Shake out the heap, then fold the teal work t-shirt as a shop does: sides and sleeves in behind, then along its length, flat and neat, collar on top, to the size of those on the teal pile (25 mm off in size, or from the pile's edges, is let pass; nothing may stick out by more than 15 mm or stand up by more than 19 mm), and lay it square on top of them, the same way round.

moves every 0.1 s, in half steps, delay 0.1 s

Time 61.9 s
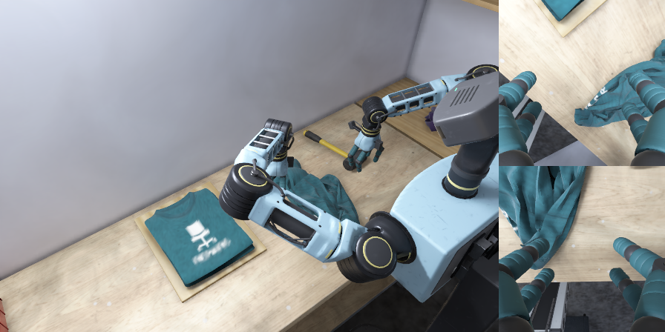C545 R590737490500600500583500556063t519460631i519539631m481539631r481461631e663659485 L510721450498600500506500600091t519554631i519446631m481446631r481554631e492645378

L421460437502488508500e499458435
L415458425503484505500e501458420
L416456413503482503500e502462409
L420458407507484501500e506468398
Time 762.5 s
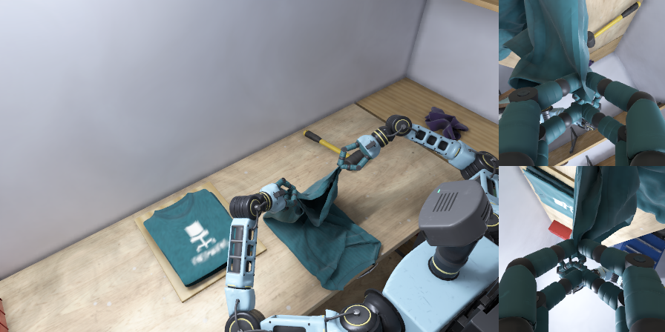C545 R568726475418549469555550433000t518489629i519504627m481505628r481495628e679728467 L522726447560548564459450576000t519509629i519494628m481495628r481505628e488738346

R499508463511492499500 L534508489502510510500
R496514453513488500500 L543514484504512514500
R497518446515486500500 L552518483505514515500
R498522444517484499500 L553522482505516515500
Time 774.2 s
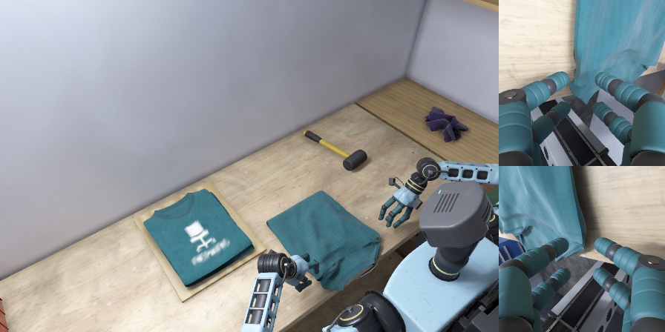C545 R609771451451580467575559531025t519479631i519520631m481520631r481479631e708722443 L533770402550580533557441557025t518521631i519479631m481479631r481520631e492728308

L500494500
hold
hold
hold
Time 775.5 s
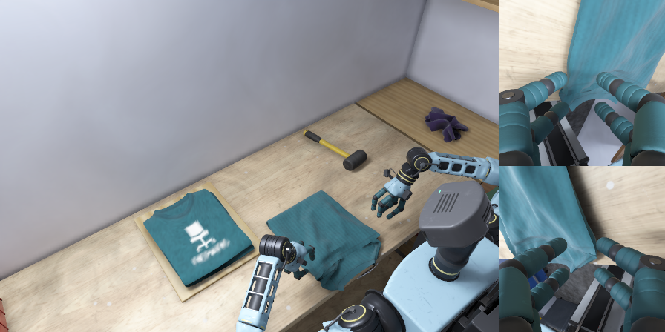C545 R602765457456586473586549515029t519478631i519523631m481522631r481478631e700727453 L530765410541586530547451573028t518522631i519477631m481478631r481523631e489737322

R451474533497536475500t500498500i500502500m500502500r500498500 L487478552477466506500t500502500i500499500m500498500r500502500
R451478533497536475500i500501500 L487480554477464506500i500499500r500501500
R449482532498536477500t500499500i500501500 L487484552477464506500t500502500i500498500r500502500
R450486530496534478500i500501500m500501500r500499500 L487486552477464506500t500501500m500499500r500501500
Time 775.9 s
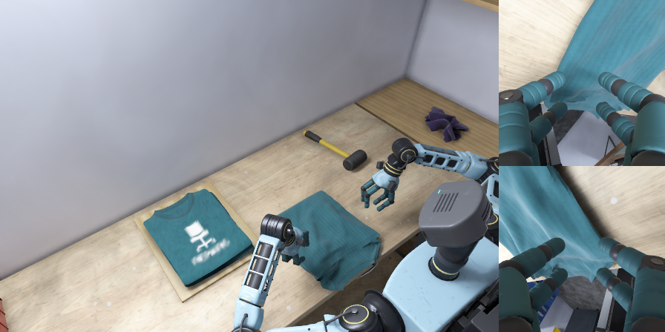C545 R594761463464591478593536496033t519476631i519524631m481524631r481476631e687730463 L527761419534591525532464587032t518524631i519476631m481476631r481524631e488741338

R450488530496534478500t500499500i500502500m500502500r500498500 L487490552477466506500t500501500m500498500r500502500
R450492530499536478500t500499500 L489494553479464507500t500501500i500499500r500501500
R447496529501538478500t500498500 L489496553481464507500i500499500r500502500
R447498529502538481500 L491498553484462508500t500501500i500499500r500501500
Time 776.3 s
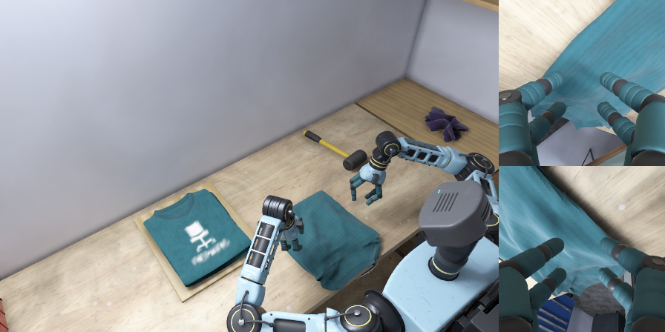C545 R586759469473594482594523476035t519475631i519526631m481526631r481474631e673731469 L525759428526595518514478596035t518526631i519474631m481474631r481526631e489740352

R446500527504538480500t500498500i500501500m500501500r500499500 L491500553484462509500t500502500i500498500m500499500r500502500e515474561
R448502526505538482500t500499500 L491502553485462511500r500501500e513458558
R447502524505538482500t500499500i500502500m500502500r500498500e424480506 L491502553485462511500i500498500m500498500r500501500e514452555
R445504523505538482500 L491504553485460511500r500501500e520460557
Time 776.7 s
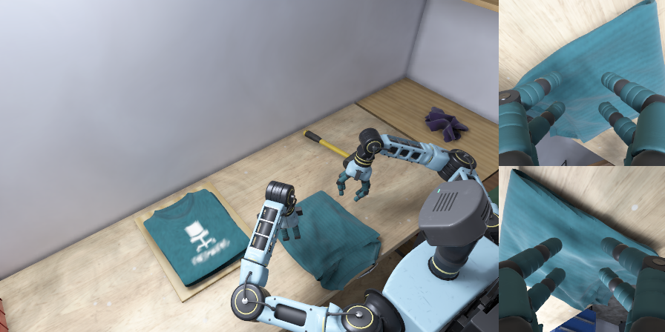C545 R577759474481597487589512456038t519473631i519527631m481527631r481473631e660729472 L523760437518598513494488599038t518527631i519473631m481473631r481527631e492736363

R445506523505538482500t500499500i500502500m500502500r500498500 L492504554484460509500t500501500m500498500r500502500e527462563
R442508522505538482500t500499500 L492508554484462509500i500499500
R442510522505538482500t500498500i500502500m500502500r500498500 L492510554484462509500t500502500i500498500m500498500
R444512521503538483500m500501500r500499500 L494512553487462510500m500499500e539474561
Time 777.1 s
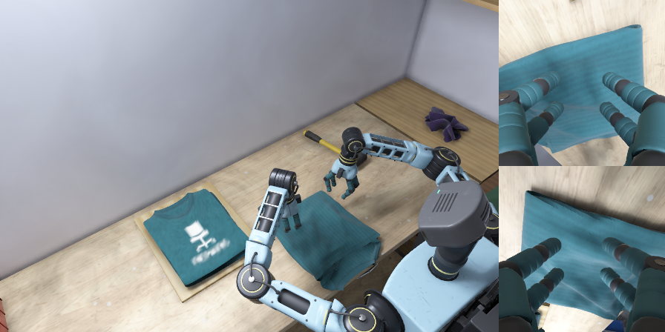C545 R568760479490599492578503437040t519472631i519528631m481528631r481472631e647726472 L522761447510599506472497596040t518528631i519472631m481472631r481529631e496729373

R447514518503536483500m500501500r500499500 L495514551487464510500m500499500r500501500e539472557
R454514515504532485500 L496514544489470509500e539474552
R461514511503526488500 L499512536490474507500
R473510508503518492500 L498508525494482505500
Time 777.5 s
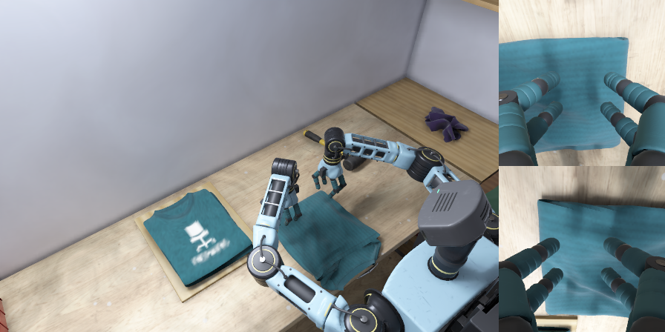C545 R559763483499600494563496423043t519470631i519530631m481529631r481471631e633724469 L520763455504600498453504588043t518530631i519470631m481471631r481529631e502724383

R482508504503512497500 L500506515497488503500
L501504506
hold
L502500499
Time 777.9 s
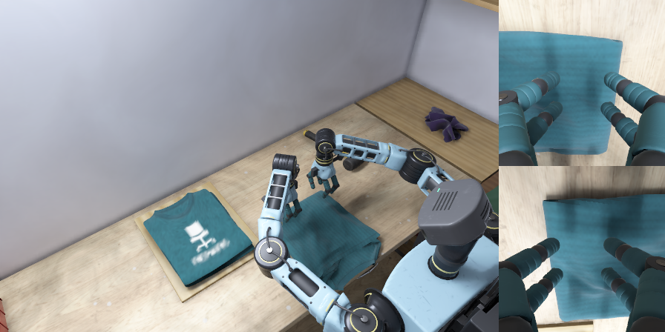C545 R555764484503600495556495417043t519470631i519530631m481529631r481471631e627723467 L520764459503600495445505583043t518530631i519470631m481471631r481530631e506723387

R502500499500500500500 L502498499500500500500
hold
hold
R501498497 L501500497
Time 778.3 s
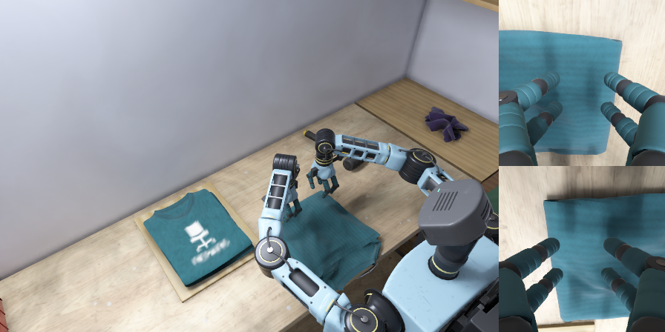C545 R555764485502600496555495417043t519470631i519530631m481529631r481471631e627723467 L520764459502600495445505583043t518530631i519470631m481471631r481530631e507723387

B503500500
B513500500
B524500500
B530500500
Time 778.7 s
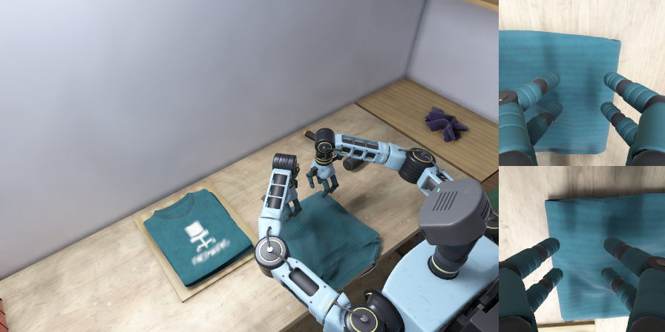C545 R554764485502600496556495417043t519470631i519530631m481529631r481471631e625723469 L519764460502600496445505583043t518530631i519470631m481471631r481530631e505723389

B528500500
B518500500
hold
hold
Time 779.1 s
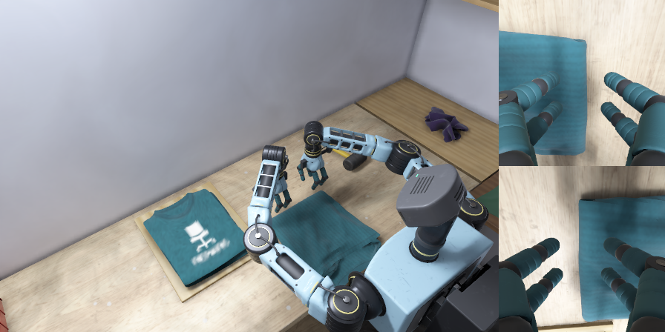C545 R547765497503600495555494417043t519470631i519530631m481529631r481471631e619723478 L512765471503600495445506583043t518530631i519470631m481471631r481530631e499723398

hold
hold
hold
hold
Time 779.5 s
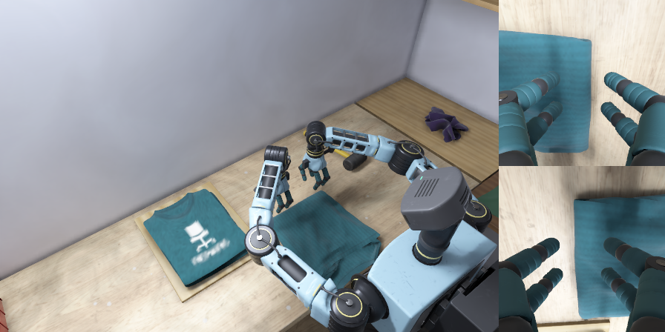C545 R548764494502600496556495417043t519470631i519530631m481529631r481471631e620723478 L513764469502600496445505583043t518530631i519470631m481471631r481530631e499723397

hold
hold
hold
hold
